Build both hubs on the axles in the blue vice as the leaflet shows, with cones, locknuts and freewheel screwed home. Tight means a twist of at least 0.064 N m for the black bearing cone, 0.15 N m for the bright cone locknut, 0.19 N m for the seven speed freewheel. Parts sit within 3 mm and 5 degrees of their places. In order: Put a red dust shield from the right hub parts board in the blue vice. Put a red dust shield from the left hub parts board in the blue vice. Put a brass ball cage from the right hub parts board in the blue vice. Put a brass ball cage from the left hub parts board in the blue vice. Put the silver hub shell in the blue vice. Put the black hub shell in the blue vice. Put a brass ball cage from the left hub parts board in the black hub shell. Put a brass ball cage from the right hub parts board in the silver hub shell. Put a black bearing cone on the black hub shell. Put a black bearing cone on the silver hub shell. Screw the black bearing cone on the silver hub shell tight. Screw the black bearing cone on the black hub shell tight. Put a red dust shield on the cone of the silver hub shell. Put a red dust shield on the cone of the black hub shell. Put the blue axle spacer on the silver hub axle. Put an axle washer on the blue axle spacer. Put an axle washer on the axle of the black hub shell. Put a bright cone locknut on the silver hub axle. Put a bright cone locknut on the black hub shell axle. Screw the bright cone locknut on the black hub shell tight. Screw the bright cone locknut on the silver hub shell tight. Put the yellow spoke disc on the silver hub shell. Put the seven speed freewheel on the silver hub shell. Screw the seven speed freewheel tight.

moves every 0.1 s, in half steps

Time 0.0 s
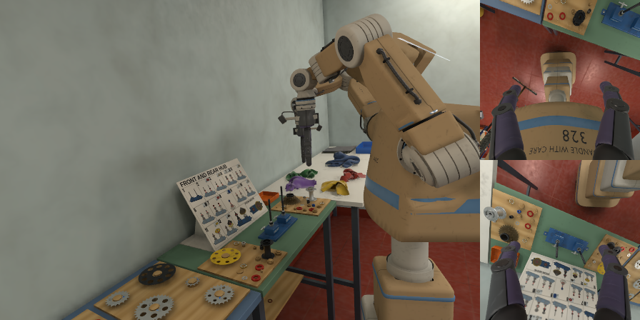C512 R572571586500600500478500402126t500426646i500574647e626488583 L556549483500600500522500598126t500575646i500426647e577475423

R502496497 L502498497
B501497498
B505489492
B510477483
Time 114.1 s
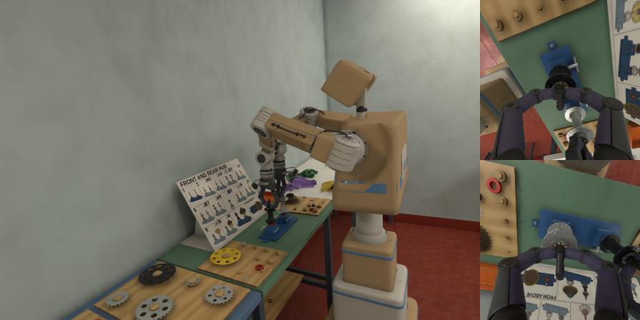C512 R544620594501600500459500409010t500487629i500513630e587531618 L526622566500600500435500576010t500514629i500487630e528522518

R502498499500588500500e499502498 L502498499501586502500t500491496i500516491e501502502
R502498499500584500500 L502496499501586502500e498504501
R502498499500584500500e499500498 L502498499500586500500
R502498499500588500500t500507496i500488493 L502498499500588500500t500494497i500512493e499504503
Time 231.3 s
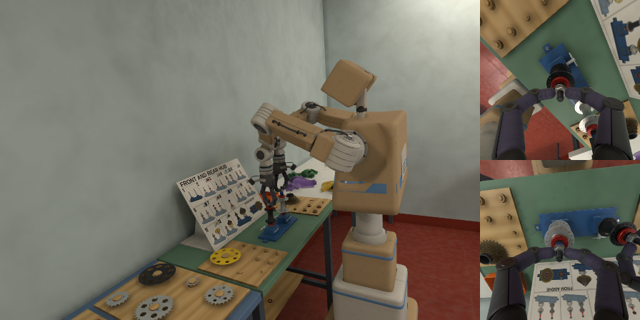C512 R543613594500600500434500425012t500485630i500514631e589524618 L526618566501600500460500592013t500515630i500486631e529519517

Rt500509494i500485490
Rt500507496i500487492
Rt500505497i500490494
Rt500507496i500488492
Rt500508495i500485491
Rt500507496i500487492 Lt500489493i500518489
Lt500496498i500507497
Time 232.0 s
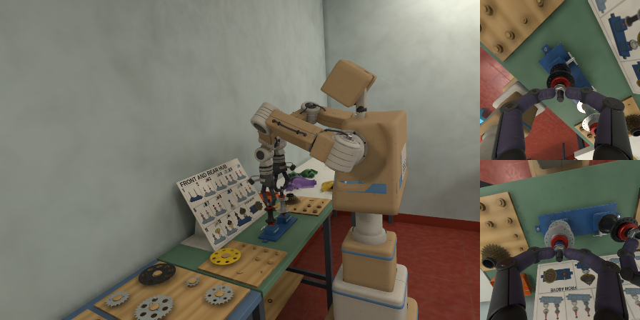C512 R543613594500600500431500428012t500485630i500514630e589525618 L526618566501600500463500593013t500516630i500486631e529518517

Rt500508495i500485491 Lt500501500i500499500
Rt500510494i500483489 Lt500503500i500497500
Rt500511493i500481488 Lt500505500i500495500
Rt500513492i500479486 Lt500507501i500492500
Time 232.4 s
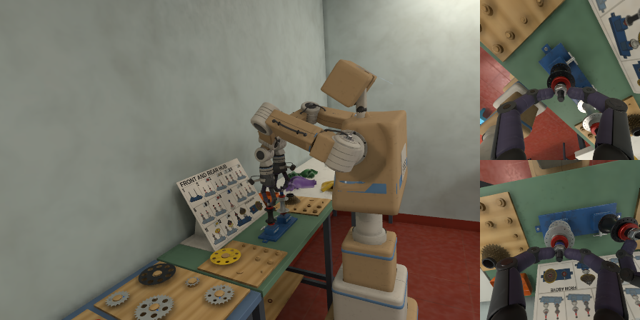C512 R543613594500600500430500428012t500485630i500514630e589525618 L526618566501600500464500593021t500520630i500482631e529518517

Rt500513491i500478485 Lt500505500i500495500
Lt500501500
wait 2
L502494499
L502484499
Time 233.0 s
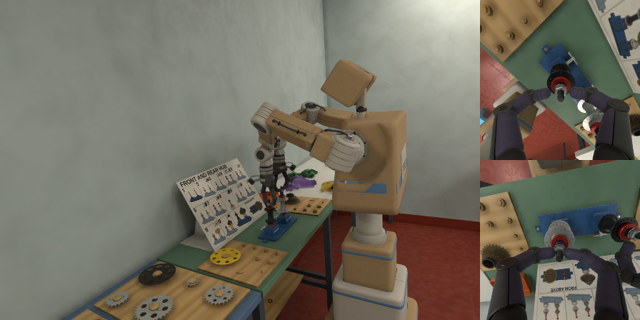C512 R543613594500600500430500428012t500485630i500514630e589525618 L526618566501600500464500593027t500522630i500478631e529518517

L502472499
L498452494
L493440485
L480450465
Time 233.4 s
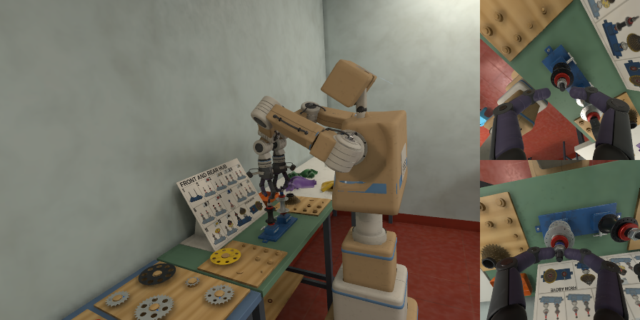C512 R543613594500600500430500428012t500485630i500514630e589525618 L525608564501600501464500593027t500522630i500478631e530513514

L472472449
L474488451
L481494467
Rt500510494i500483489 L492496484
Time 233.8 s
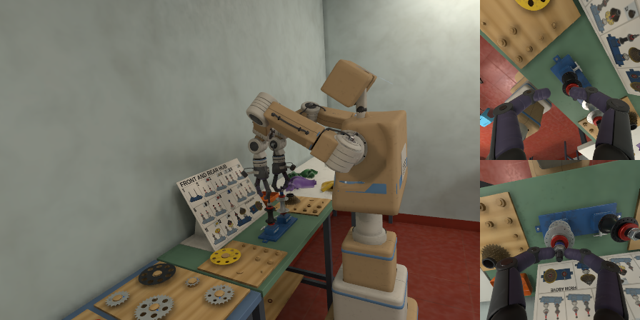C512 R543613594500600500430500428012t500485630i500514630e589525618 L519606556501600501464500593027t500522630i500478631e526509506

Rt500506496i500488493
Rt500505497i500490495
Ri500490494
Rt500506496i500489493
Rt500505497i500490494
hold
L501498502
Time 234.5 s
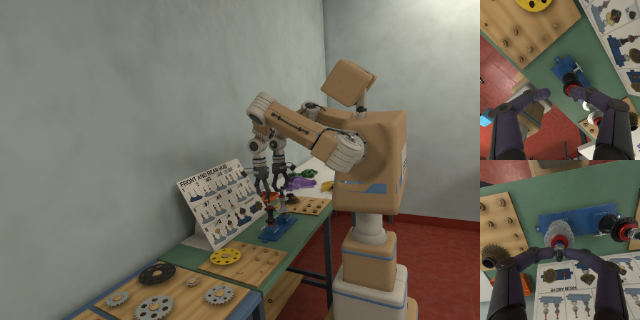C512 R543613594500600500431500428012t500485630i500514630e589525618 L519606556501600500464500593027t500522630i500478631e526509505

hold
hold
hold
R503498501500516500500
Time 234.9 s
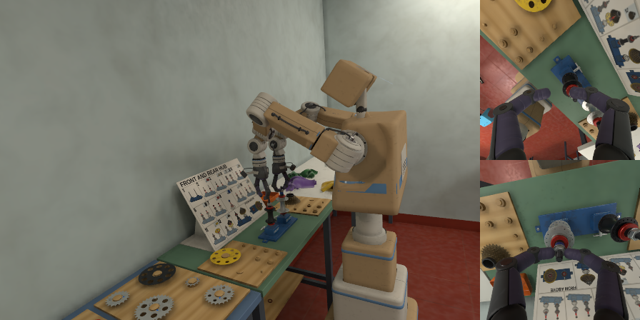C512 R543613594500600500430500429012t500485630i500514630e589525618 L519606556501600500464500593027t500522630i500478631e526509506

R503498501500532500500e498502497
R503498501500540500500
R504498500500542500500e499502498
R504498500500542500500i500491495
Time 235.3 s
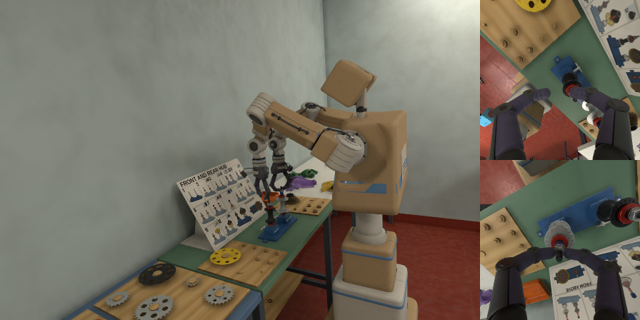C512 R543613594500600500413500451012t500485629i500513630e589525618 L519606556501600500464500593027t500522630i500478631e526509506

R503498501500540500500t500507496i500488494
R503498501501532502500t500509495i500486492
R503500501501520502500t500510494i500484490e501496497
R503500501500514500500t500511493i500481488
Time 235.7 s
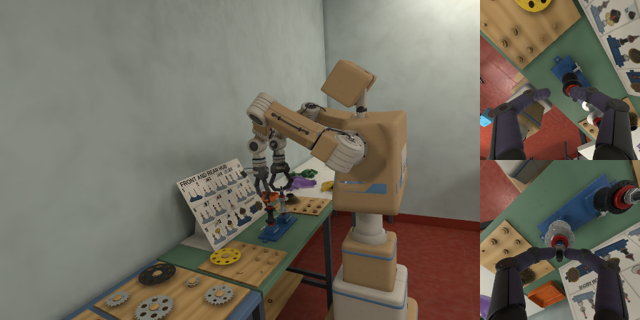C512 R543613594500600500405500469012t500485629i500514630e589525618 L519606556501600500464500593027t500522630i500478631e526510506

R503498501500494500500e497508499
hold
Ri500482489
hold
hold
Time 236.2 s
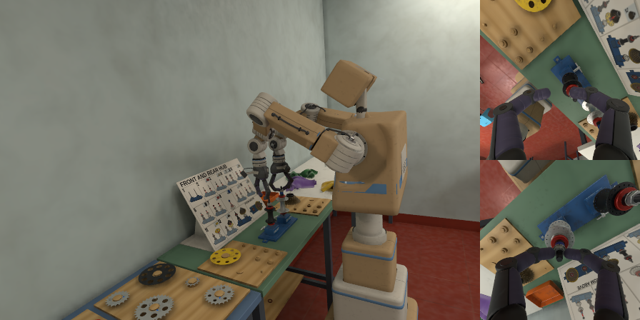C512 R543613594500600500406500466012t500485629i500513630e589526618 L519606556501600500464500593027t500522630i500478631e526510506

R504498500500512500500t500513492i500479486e500496496
R503498501500522500500
Rt500515492i500477486
R504498500500506500500
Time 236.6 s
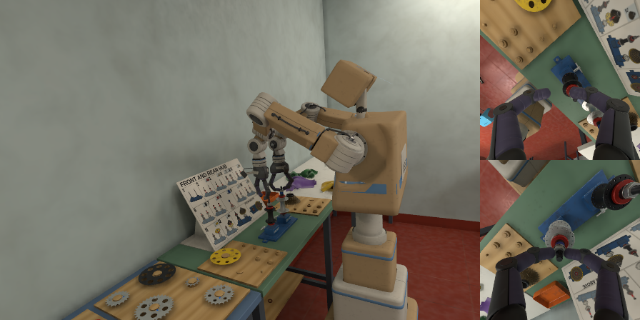C512 R543612594500600500403500475012t500485630i500513630e589525618 L519606556501600500464500593027t500522630i500478631e526510506

hold
hold
R502498499500514500500e498502497
R502498499500528500500
R503500501500534500500e501496497
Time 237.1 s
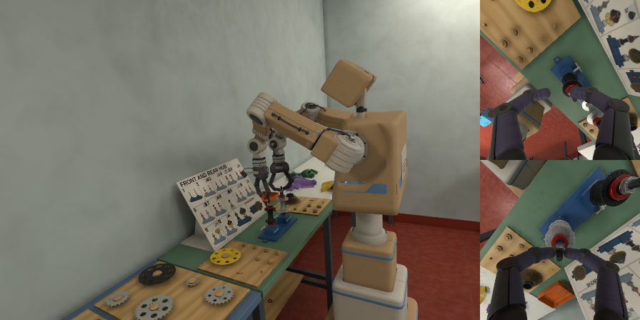C512 R543612594500600500401500484012t500485630i500513631e589525618 L519606556501600500464500593027t500522630i500478631e526510506

R504500500498534501500
R504500500500534500500
R504500500500532500500
R504500500500522500500e498502497
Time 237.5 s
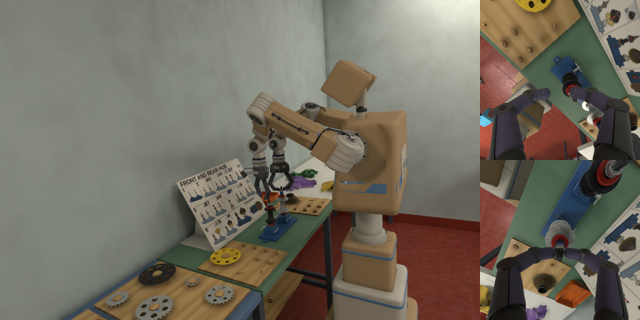C512 R543612594500600500400500507012t500485630i500514631e589525618 L519606556501600500464500593027t500522630i500478631e526510506

hold
hold
hold
R504500500500514500500
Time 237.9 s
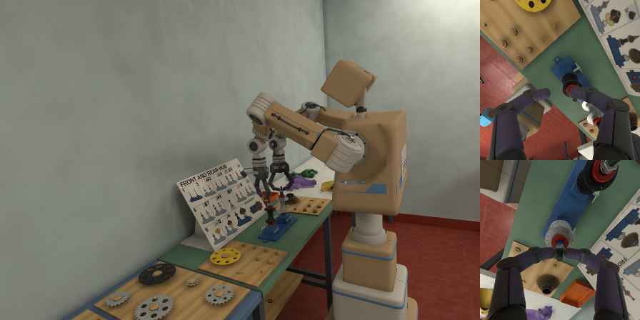C512 R543612594500600500401500511012t500485630i500514631e589525618 L519606556501600500464500593027t500522630i500478631e526510506

R504500500500526500500
R504500500500522500500
hold
hold
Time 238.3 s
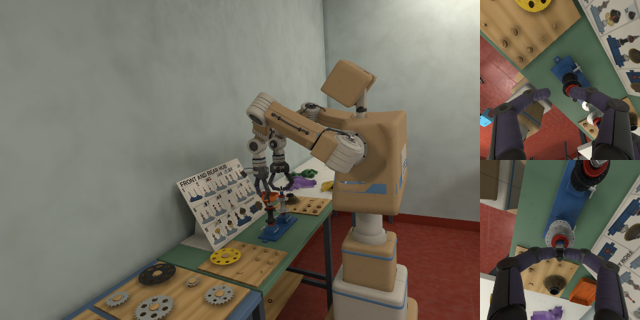C512 R543612594500600500403500522012t500485630i500514631e589525618 L519606556501600500464500593027t500522630i500478631e526510506

Rt500511493i500482489 L498500497502496499500t500505500i500495500
R504498500t500504498i500493497 L492504491502490499500t500512504i500483509
R503488498t500499500i500501500 L484512482503482498500t500518513i500472516
R504474500t500497500i500503500 L475518476505474497500t500528515i500470513e466526469
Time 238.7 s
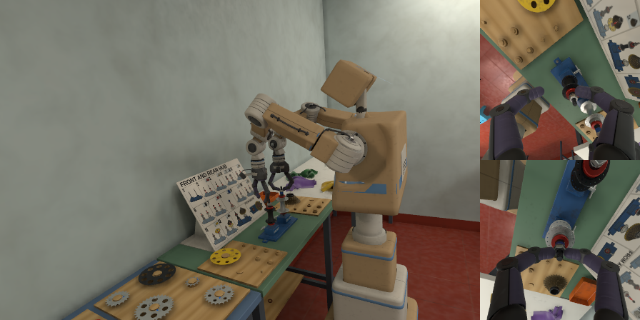C512 R543612594500600500403500523012t500485630i500514631e589525618 L517608554502600502458499591056t500534636i500462641e524511503

R508454505t500494500i500505500 L467522471510468496500t500535510i500468506e456538457
R513442518i500506500e521452503 L461524465510464496500t500530503i500476501
R529456546t500486501i500516499e533458529 L460526463508462495500t500519500i500484500
R543478572500496500500t500487500e541476557 L459526465508462495500
